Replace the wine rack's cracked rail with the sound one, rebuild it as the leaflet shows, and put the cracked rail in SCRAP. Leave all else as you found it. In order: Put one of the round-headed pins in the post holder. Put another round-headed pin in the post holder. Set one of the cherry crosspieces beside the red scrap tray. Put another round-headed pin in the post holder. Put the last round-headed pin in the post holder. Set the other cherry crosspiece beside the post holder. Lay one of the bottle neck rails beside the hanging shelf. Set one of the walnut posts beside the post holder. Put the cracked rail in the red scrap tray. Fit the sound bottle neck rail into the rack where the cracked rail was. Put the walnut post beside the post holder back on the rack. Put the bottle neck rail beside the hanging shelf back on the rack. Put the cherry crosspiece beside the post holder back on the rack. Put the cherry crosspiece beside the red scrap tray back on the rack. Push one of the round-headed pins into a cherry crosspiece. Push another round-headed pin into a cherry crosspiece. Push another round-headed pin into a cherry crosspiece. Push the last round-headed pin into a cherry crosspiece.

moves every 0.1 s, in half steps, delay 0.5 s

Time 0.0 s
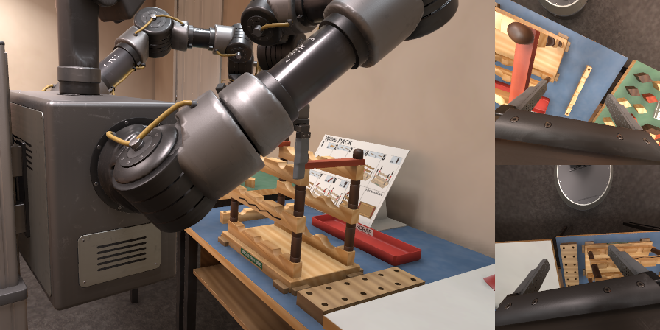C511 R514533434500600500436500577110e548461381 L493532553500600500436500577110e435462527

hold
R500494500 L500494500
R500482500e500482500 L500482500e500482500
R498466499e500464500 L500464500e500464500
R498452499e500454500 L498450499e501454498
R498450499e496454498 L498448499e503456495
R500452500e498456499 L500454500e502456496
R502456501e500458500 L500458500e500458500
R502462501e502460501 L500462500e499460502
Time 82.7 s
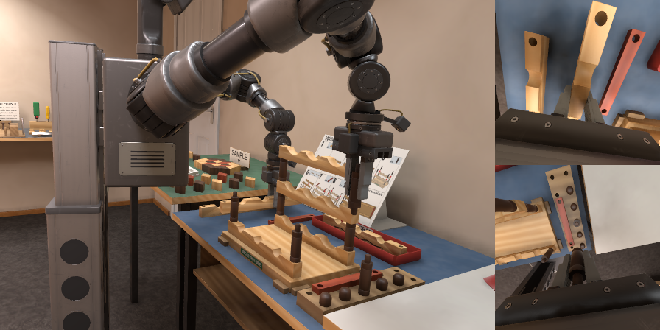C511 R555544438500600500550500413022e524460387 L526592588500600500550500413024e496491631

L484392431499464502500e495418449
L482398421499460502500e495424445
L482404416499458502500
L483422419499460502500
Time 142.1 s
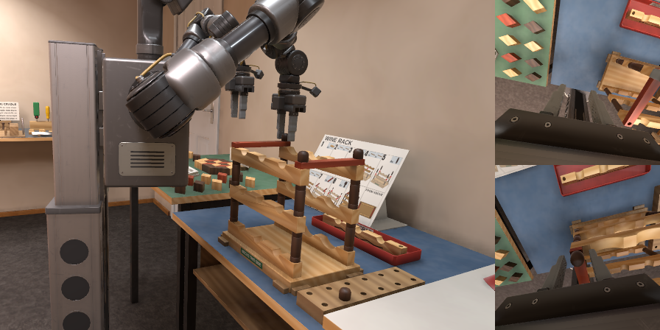C511 R529531544499600500550500413044e522447481 L492519577500600500550500413044e459442631

R527488385e527478389
R532504369e531486377
R530508369500500500500e526494378
R529510370e519502379
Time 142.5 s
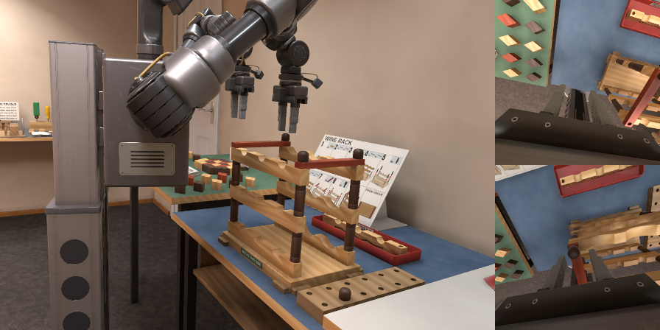C511 R529523540499600500550500413044e521444479 L492519577500600500550500413044e459442631

R528510374
R529508372
R531508371
R531510371e485514389
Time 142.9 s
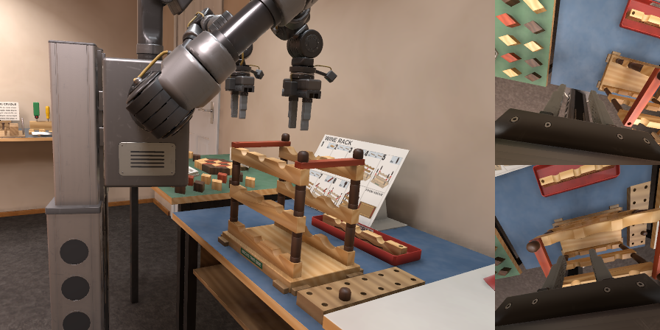C511 R535521516500600501550501413044e525439457 L492519577500600500550500413044e459442631

R531510371e480516391
R529514372e478524395
R528526378e481534403
R526550387e490546414
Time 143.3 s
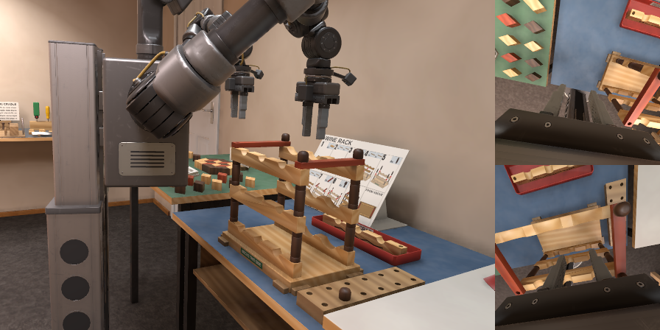C511 R541523489500600501550501413044e528440430 L492519577500600500550500413044e459442631

R524574401e498556428
R519600425e512566446
R514616451e525572465
R508626468e532572478
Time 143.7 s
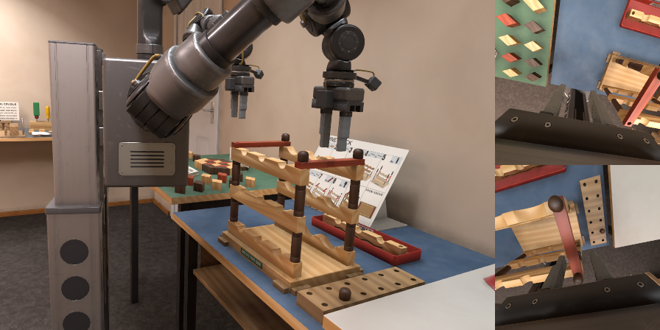C511 R547526461500600501550501413044e524444407 L492519577500600500550500413044e459442631

R506628477e535574487
R505630480e535590487
R506630483e533604487
R504626486e527606488
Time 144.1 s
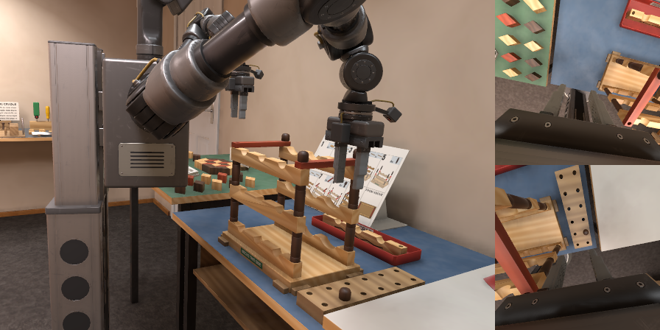C511 R552543442499600501550501413044e523456390 L492519577500600500550500413044e459442631

R502616492
R501592498e516568503
R501566503501500498460e509560500
R501532503501500498460
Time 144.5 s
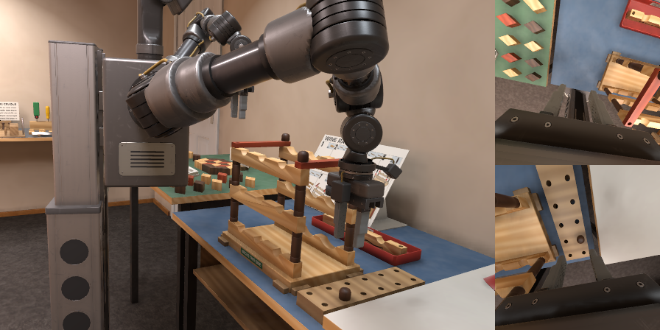C511 R553571437499600500550500413044e531473387 L492519577500600500550500413044e459442631

R502510501501500498460
hold
hold
R499500502500500500460
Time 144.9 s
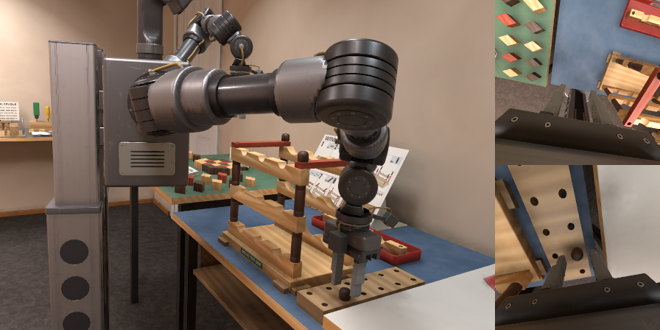C511 R553593435499600500550500413044e536492386 L492519577500600500550500413044e459442631

R500500500500500500473
hold
hold
hold
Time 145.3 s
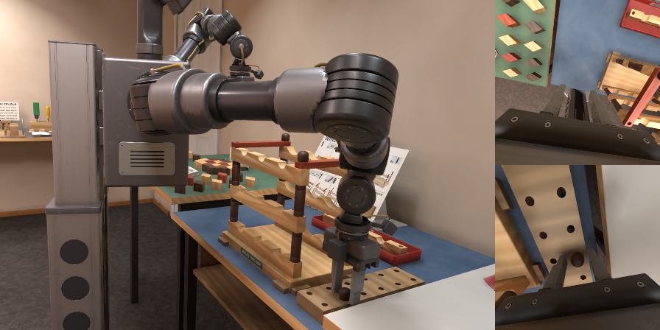C511 R553596436500600500550500413034e536497385 L492519577500600500550500413044e459442631

R499488502
R499474502
R500458500
R499444502
R494420508
R490398513
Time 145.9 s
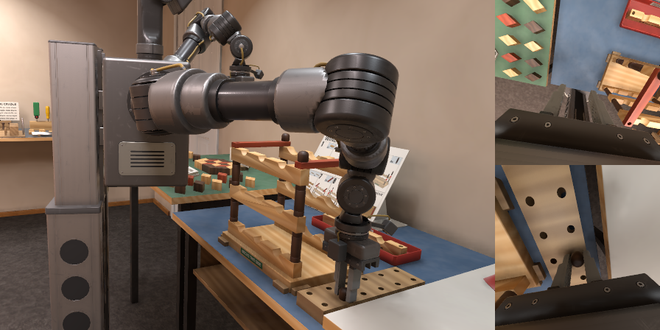C511 R553596436500600500550500413023e536497385 L492519577500600500550500413044e459442631

R487384518e483412512
R485378524e480398519
R483374527e473396520
R479376526e468404521
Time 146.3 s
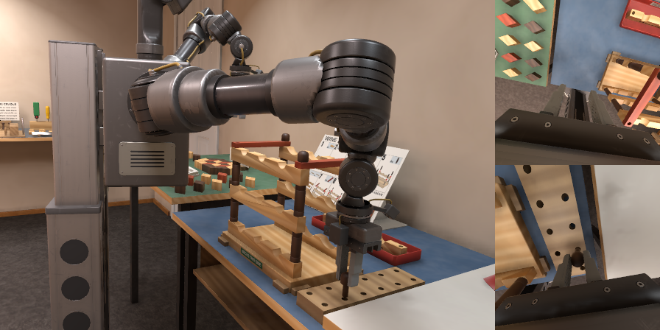C511 R553586436500600501550501413023e534492384 L492519577500600500550500413044e459442631

R476378533e462398529
R472382542e459402536
R466384548e462414540
R462390553e466428539
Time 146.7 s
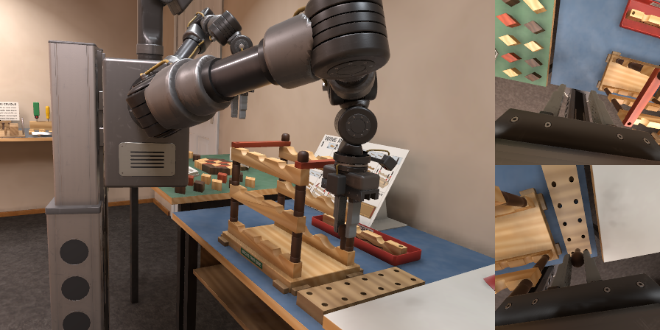C511 R551561440501600501550500413023e530476385 L492519577500600500550500413044e459442631

R461406561e473436545
R455426569
R443456584
R434484599
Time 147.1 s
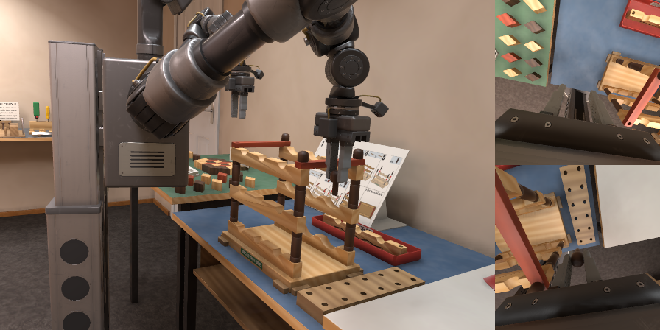C511 R545535448501600500550500413023e523455390 L492519577500600500550500413044e459442631

R428498608
R425502609
R425502609
R426502607
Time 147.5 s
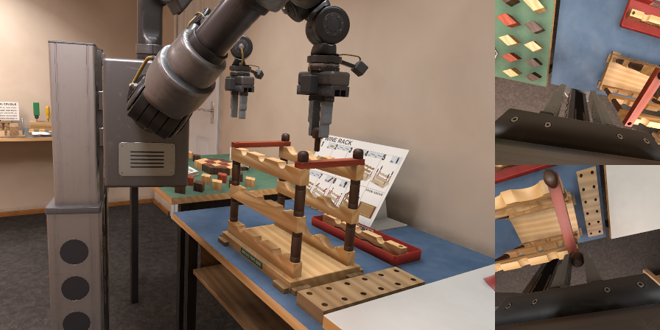C511 R536517461501600500550500413023e516441400 L492519577500600500550500413044e459442631

R425500609
R427502609e486482615
R426502611
R429504606
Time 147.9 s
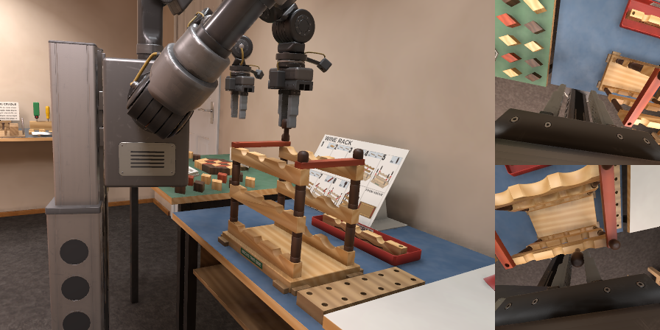C511 R521516483501600500550499413023e519434418 L492519577500600500550500413044e459442631

R437516588
R454528567
R477528536
R492520512
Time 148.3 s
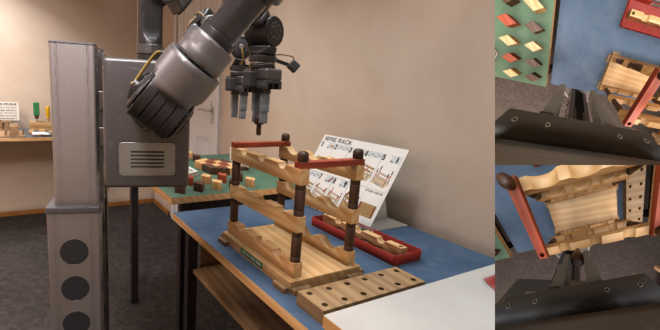C511 R506516506500600499550499413023e518430441 L492519577500600500550500413044e459442631

R500512500
R501506498
hold
hold
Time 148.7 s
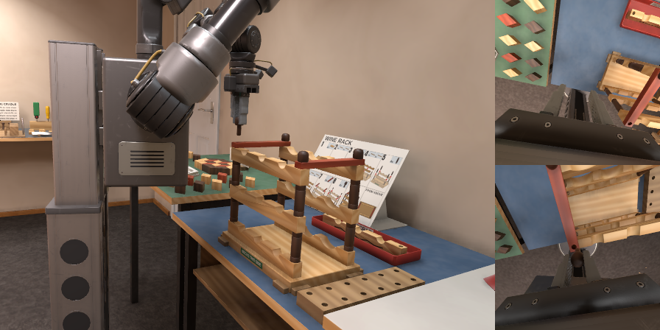C511 R494520523500600500550500413023e514431462 L492519577500600500550500413044e459442631

R499508502
R502518501
R502522501
R502522501
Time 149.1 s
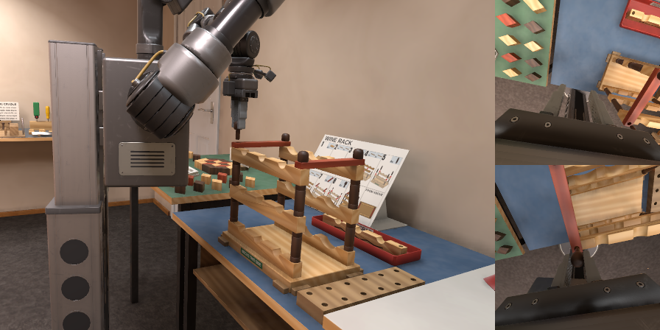C511 R494522524500600500550500413023e515432465 L492519577500600500550500413044e459442631

R500522500
R500518500e500506509
R500510500
hold
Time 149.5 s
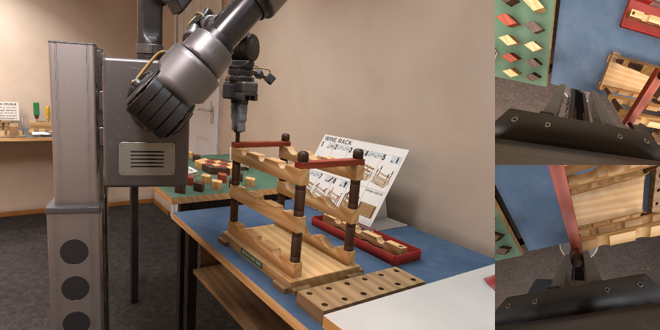C511 R494525524500600500550500413023e516433466 L492519577500600500550500413044e459442631

hold
R500508500
R500514500
R500512500
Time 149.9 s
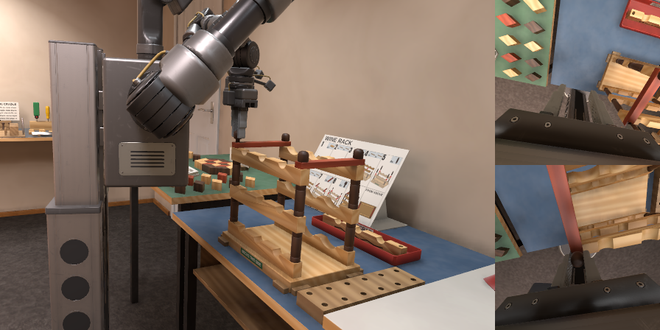C511 R494529524500600500550500413023e517435468 L492519577500600500550500413044e459442631

R500506500498500499521
hold
hold
hold
hold
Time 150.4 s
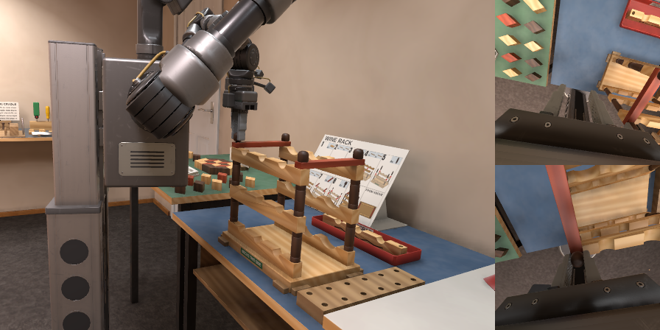C511 R494530524500600500550500413023e518436469 L492519577500600500550500413044e459442631

hold
R498496499
R498484499
R502468496
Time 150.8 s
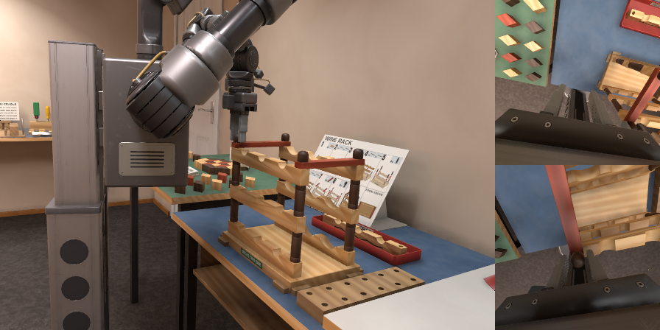C511 R494531524500600500550499413042e518436470 L492519577500600500550500413044e459442631

R511450481
R521438464
R532438445
R536446437e495476412
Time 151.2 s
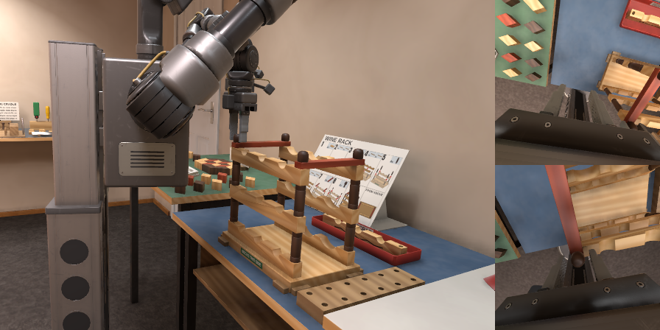C511 R494531524500600499550499413044e518436470 L492519577500600500550500413044e459442631

R529460447e493482426
R519474465500500500500
R509488485
R504496497
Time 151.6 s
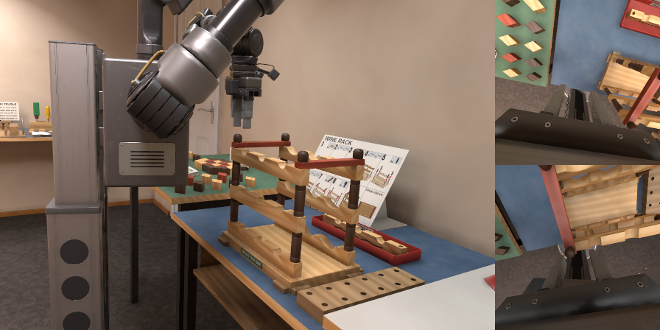C511 R497519519500600500550500413044e516432461 L492519577500600500550500413044e459442631

hold
hold
hold
hold
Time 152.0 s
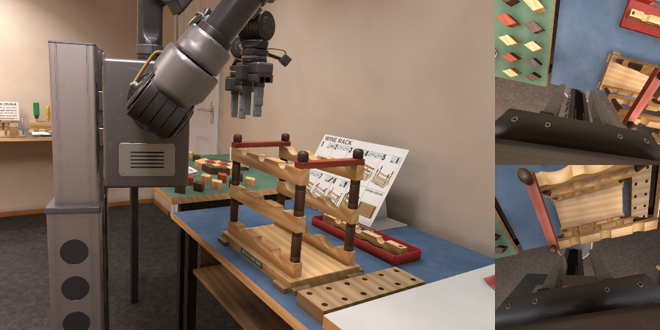C511 R503512509500600501550500413044e515428446 L492519577500600500550500413044e459442631

hold
hold
hold
hold
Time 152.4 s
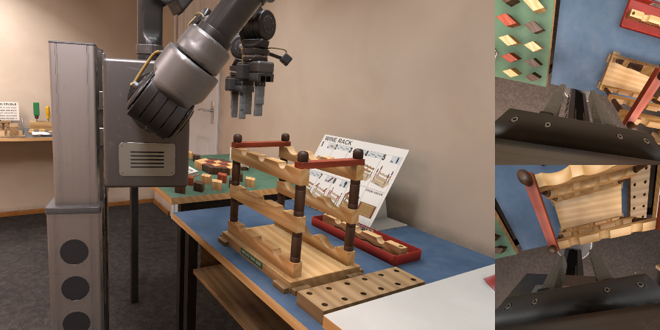C511 R503512509500600500550500413044e515428446 L492519577500600500550500413044e459442631

hold
hold
hold
hold
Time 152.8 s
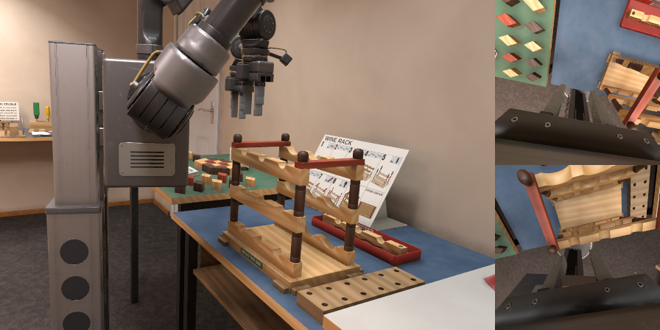C511 R503512509500600500550500413044e515428446 L492519577500600500550500413044e459442631

hold
hold
hold
hold
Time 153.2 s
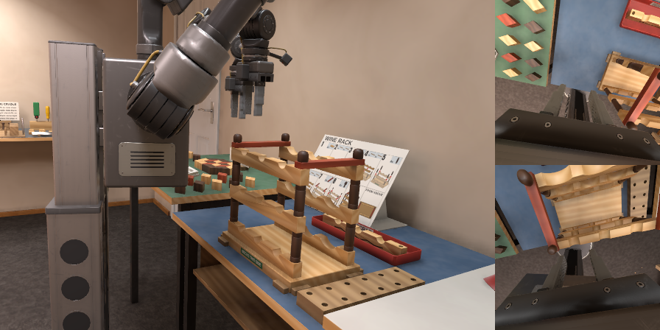C511 R503512509500600500550500413044e515428446 L492519577500600500550500413044e459442631

done
